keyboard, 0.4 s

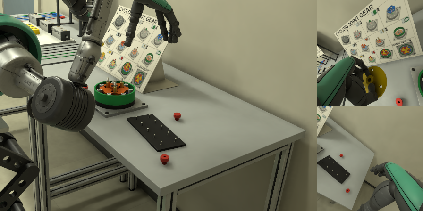R -7 255 950, 0 100 0, 80 0 60, 96, tips 15 -12 123, 21 106 124, 4 106 125, -13 107 122, -28 104 102. L -226 433 1493, -3 100 3, -44 1 -90, 10, tips 18 -30 106, 18 -63 108, 6 -45 63, -10 -43 56, -22 -42 51. Base. Camera 1469, 3 41 91, 100 -7 0

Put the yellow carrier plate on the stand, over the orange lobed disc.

L> d51 f30 s69 e1 j1 x10
